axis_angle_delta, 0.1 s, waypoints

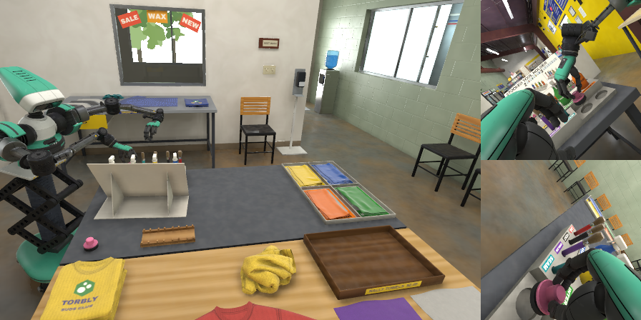R 563 36 100, 21 -16 -97, 86 49 11, 21, tips 15 30 124, 23 65 125, 6 66 125, -10 43 56, -22 42 51. L 564 301 159, 1 -50 -86, -4 86 -50, 36, tips 14 -22 124, 23 -72 125, 7 -73 125, -10 -40 67, -21 -39 60. Base. Camera 1382 -1326 806, -12 90 -41, 99 14 4

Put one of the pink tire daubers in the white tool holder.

right position: 0.3 -0.2 -1.3; rotation: 0.56 -0.83 0.09 0.1; gripper: 0.6; thumb: 0.1 1.5 -0.4; index: 0.0 -0.7 -0.2; middle: 0.0 -0.8 -0.3; ring: 0.1 -0.1 0.0; little: 0.1 -0.1 0.1
left position: 0.0 -0.1 0.0; rotation: -0.53 0.54 0.66 0.8; thumb: 0.0 -0.1 0.0; index: 0.0 0.2 0.0; middle: 0.0 0.2 0.0; ring: 0.0 0.0 0.0; little: 0.0 0.0 0.0
base: 0.0 0.0 0.0
